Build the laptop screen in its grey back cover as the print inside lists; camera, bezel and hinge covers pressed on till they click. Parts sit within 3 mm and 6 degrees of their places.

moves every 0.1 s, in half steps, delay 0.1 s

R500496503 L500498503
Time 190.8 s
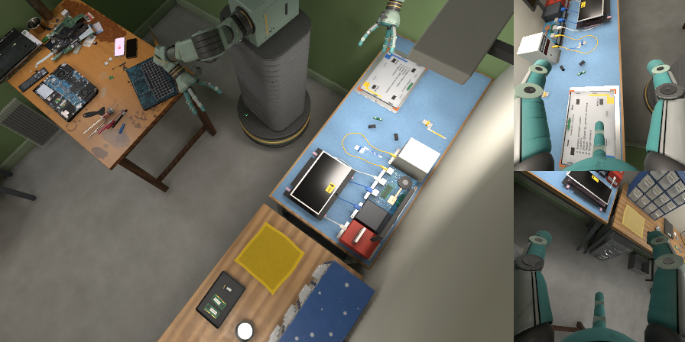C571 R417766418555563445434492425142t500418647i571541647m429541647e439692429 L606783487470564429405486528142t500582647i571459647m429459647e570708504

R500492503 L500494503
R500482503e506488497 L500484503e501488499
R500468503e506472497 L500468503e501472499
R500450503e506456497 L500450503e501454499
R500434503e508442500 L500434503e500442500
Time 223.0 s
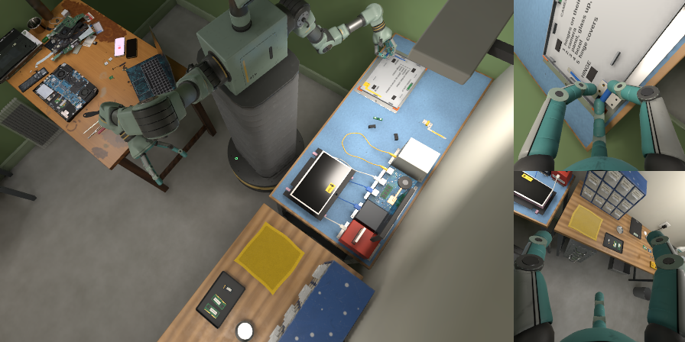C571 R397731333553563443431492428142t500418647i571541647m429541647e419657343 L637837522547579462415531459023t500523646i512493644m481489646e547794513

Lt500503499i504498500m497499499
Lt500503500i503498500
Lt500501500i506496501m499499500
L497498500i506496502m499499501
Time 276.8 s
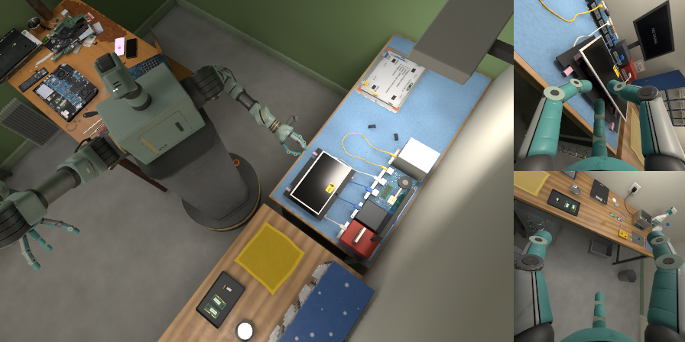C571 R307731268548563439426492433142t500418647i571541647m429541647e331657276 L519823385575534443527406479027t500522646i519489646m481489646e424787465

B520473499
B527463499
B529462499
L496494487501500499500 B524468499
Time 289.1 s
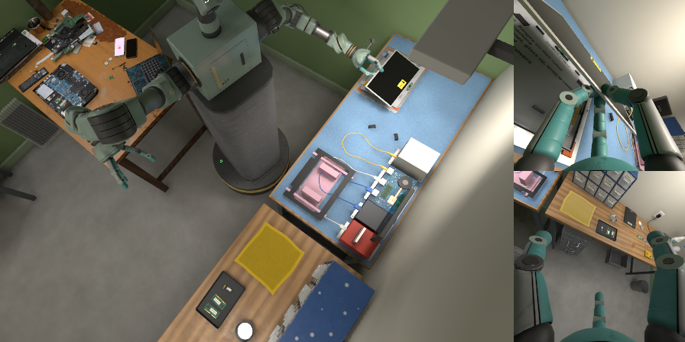C571 R370730332552563442430492429142t500418647i571541647m429541647e391657338 L617816483576517438509402485000t500511646i504497646m494497645e509778539

B488535504
B491527502
B494519502
B497511501
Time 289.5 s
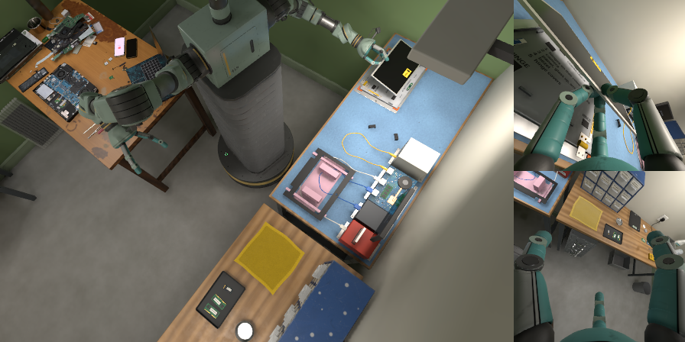C571 R379730343552563442431492428142t500418647i571541647m429541647e400657351 L624816496577517438509402485000t500511646i504497646m494497645e517778553

hold
hold
hold
hold
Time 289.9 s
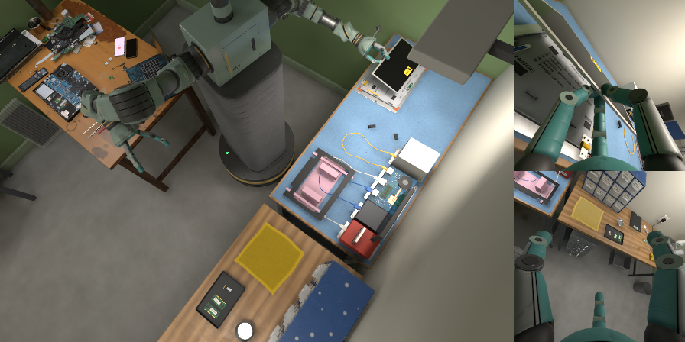C571 R379731343553563443431492428142t500418647i571541647m429541647e402657353 L625816497577517439509402485000t500511646i504497646m494497645e518778555

hold
hold
hold
hold
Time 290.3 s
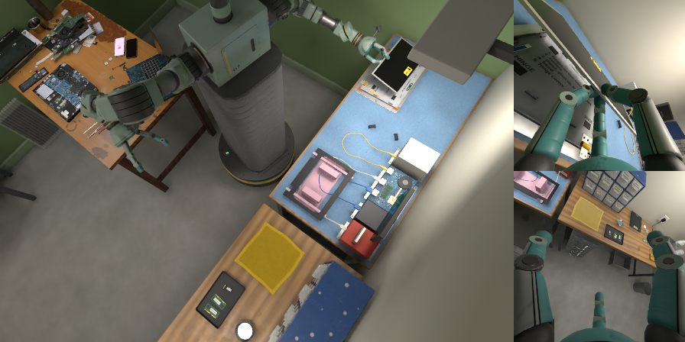C571 R379731344553563443431492428142t500418647i571541647m429541647e402657354 L625816498577517439509402485000t500511646i504497646m494497645e518778555

hold
hold
L500504500
L503514500
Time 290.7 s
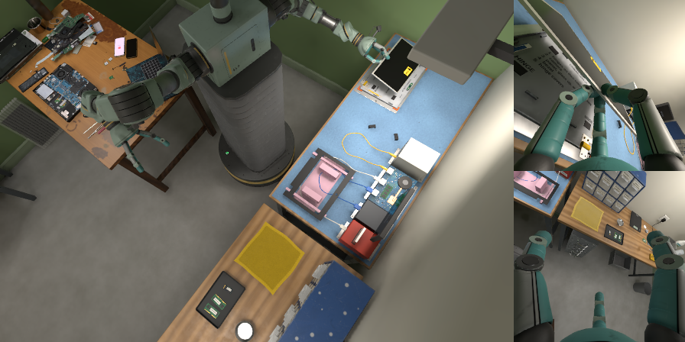C571 R379731344553563443431492428142t500418647i571541647m429541647e402657354 L625816498577517439509402485000t500511646i504497646m494497645e518778555

L504530499
L509540498
L510546496
L510546496
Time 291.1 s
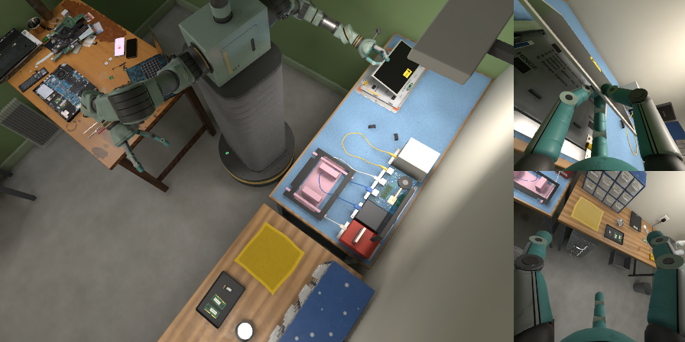C571 R379731344553563443431492428142t500418647i571541647m429541647e402657354 L626821497577517439509402485000t500511646i504497646m494497645e520781551

L507540496501502499500
L506532497
L503520500
L500512500
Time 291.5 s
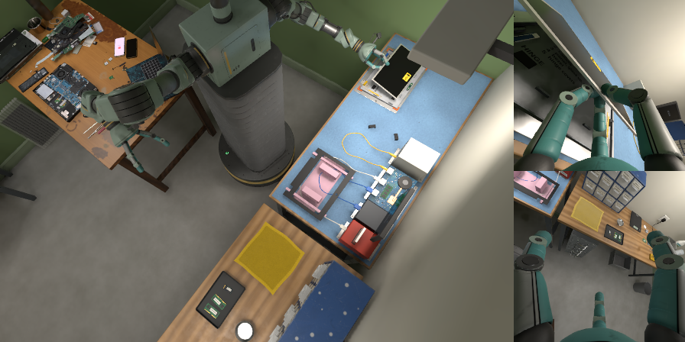C571 R379731344553563443431492428142t500418647i571541647m429541647e402657354 L628827497577517438509402484000t500511646i504497646m494497645e522783548

L500504500
L500500500
hold
hold
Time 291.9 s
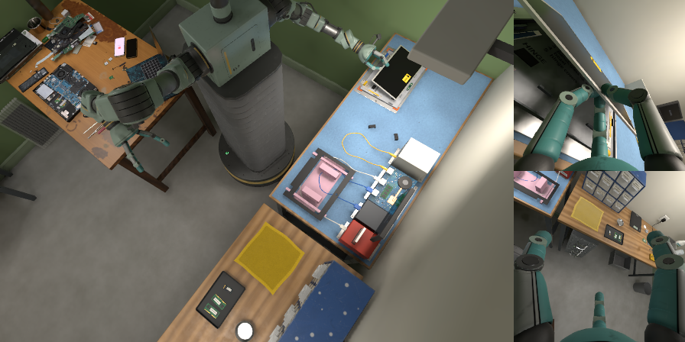C571 R379731344553563443431492428142t500418647i571541647m429541647e402657354 L628828497577517438509402484000t500511646i504497646m494497645e522784546

L499496501499500499500
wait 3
L499500501500500500500
L499504501
L497508500501500501500
L497512500503500503500
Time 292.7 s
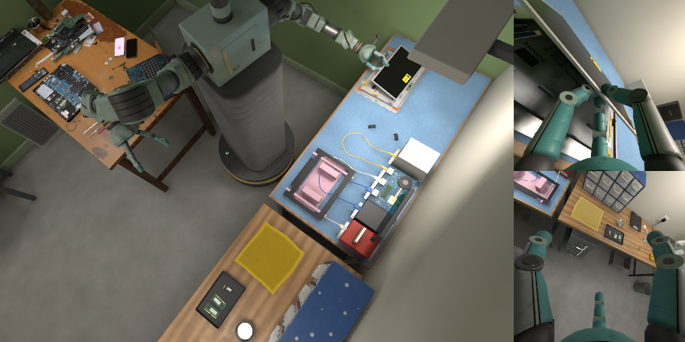C571 R379731344553563443431492428142t500418647i571541647m429541647e402657354 L628829497577517438509402484000t500511646i504497646m494497645e523784546

L497512500
L499510501
L499508501
L499504501500500500500
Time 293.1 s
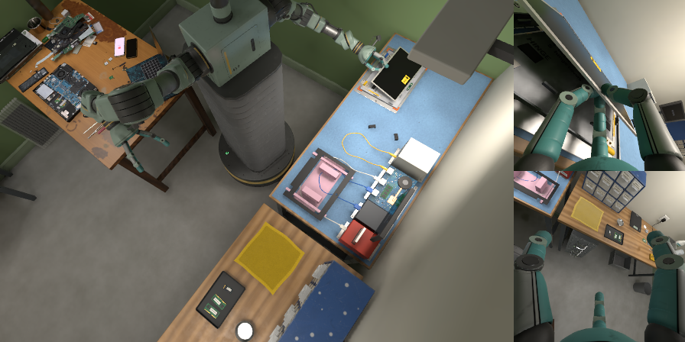C571 R379731344553563443431492428142t500418647i571541647m429541647e402657354 L628831497576519438511402483000t500511646i504497646m494497645e523785546

L497502500
L497500500
hold
hold
hold
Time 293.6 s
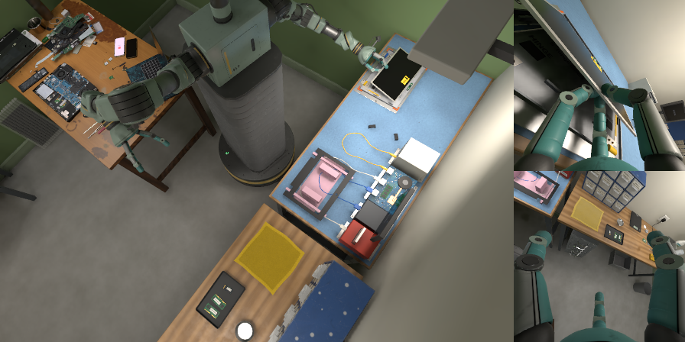C571 R379731344553563443431492428142t500418647i571541647m429541647e402657354 L628832497576520438511402483000t500511646i504497646m494497645e524785545

L500496500500500500500t500481489i477514481m523513482
Lt500493497i491505495m508505495
Lt500501500i501500500m499500500
Lt500502500i502499500m498499500
L499498501t500503499i503498499m498499499
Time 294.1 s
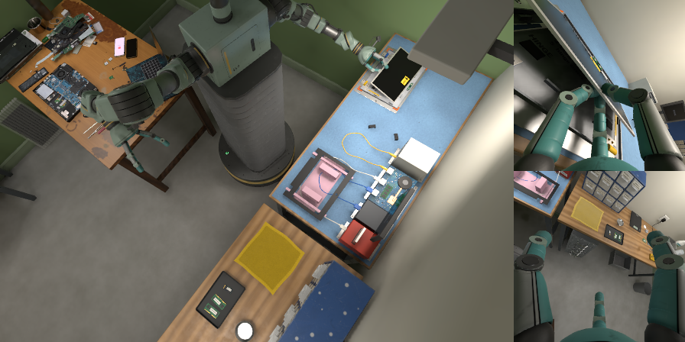C571 R379731344553563443431492428142t500418647i571541647m429541647e402657354 L628832497576520438511402482003t500514647i505496647m493497646e524785545

Lm498499499
Li502499500
Lt500499500i502499500
L499496501501500501500t500498500m499500500
